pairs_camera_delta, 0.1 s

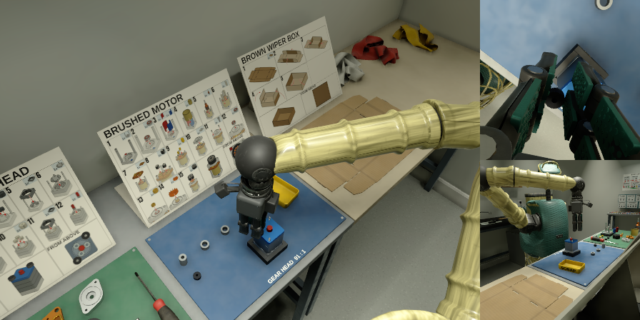R 29 152 861, -2 67 74, 38 -68 62, 19. Camera 890, 1 -67 -74

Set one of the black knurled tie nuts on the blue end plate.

position x=+16 y=-31 z=+12 rotation rx=+0.3 ry=-6.4 rz=-7.3 grip=-6
